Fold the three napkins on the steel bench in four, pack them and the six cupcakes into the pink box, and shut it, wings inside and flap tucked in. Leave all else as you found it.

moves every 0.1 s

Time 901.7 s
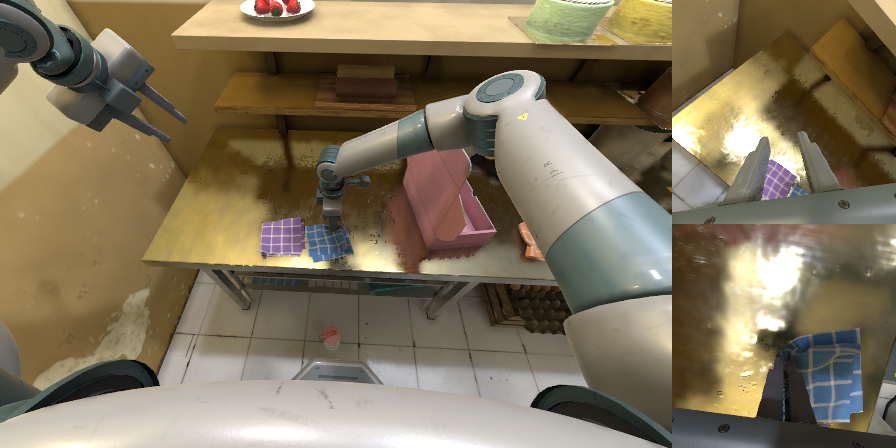C555 R499667364500600500497500400009e568553340 L418575363501584554563457565040e352560293 E503554

R501498502
R501496502500500500505
R501490502
R500483501500500500505e500489500
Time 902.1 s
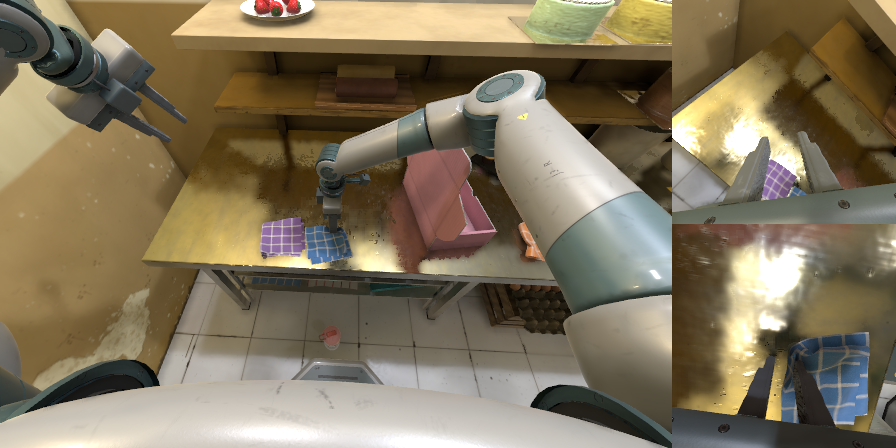C555 R499666365500600500497500400027e568553340 L418575363501584554563457565040e352560293 E503554

R499478499e499485501
R498477498
R496482497
R494487497500500500504
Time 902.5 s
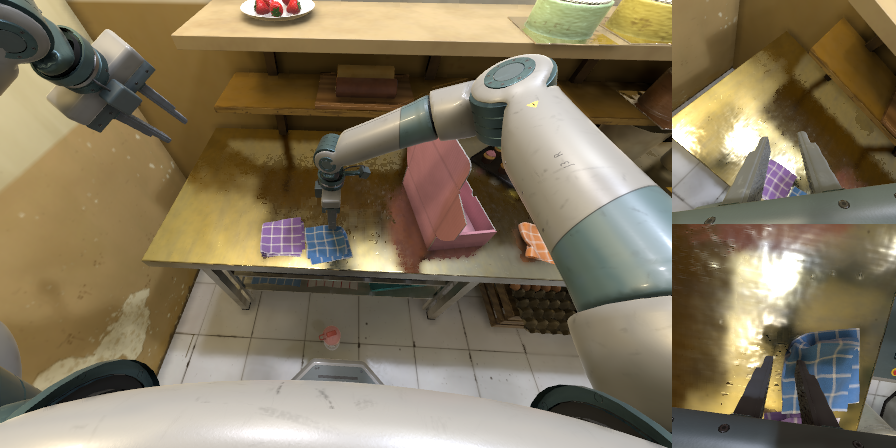C555 R499659365500600500497500400032e568548340 L418575363501584554563457565040e352560293 E503554

R491492496
R488494496
R488496495
R490497496
